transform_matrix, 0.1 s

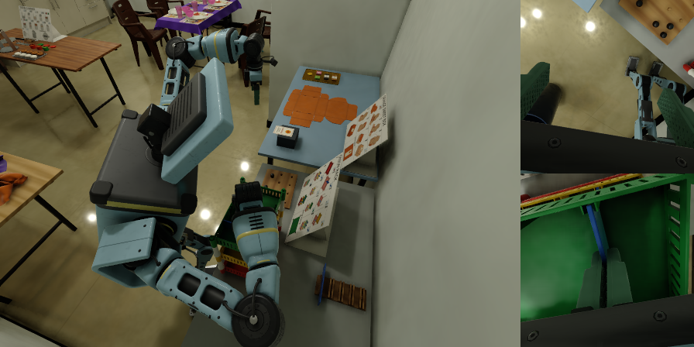R 330 -138 309, 0 0 -100, -45 -89 0, 3. L 412 434 482, 0 0 -100, 0 -100 0, 110. Base. Camera 313 -544 1070, 8 65 -75, 99 -12 0
right matrix: 0.892 -0.453 -0.001 0.330 -0.453 -0.892 -0.003 -0.138 0.000 0.003 -1.000 0.309; gripper: 0.003
left matrix: 1.000 0.000 0.000 0.412 0.000 -1.000 -0.001 0.434 0.000 0.001 -1.000 0.482; gripper: 0.110
base: 0.000 0.000 0.000

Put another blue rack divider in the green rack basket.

right matrix: 0.891 -0.454 -0.003 0.330 -0.454 -0.891 -0.002 -0.138 -0.002 0.003 -1.000 0.309; gripper: 0.022
left matrix: 1.000 0.000 0.001 0.412 0.000 -1.000 -0.001 0.434 0.001 0.001 -1.000 0.482
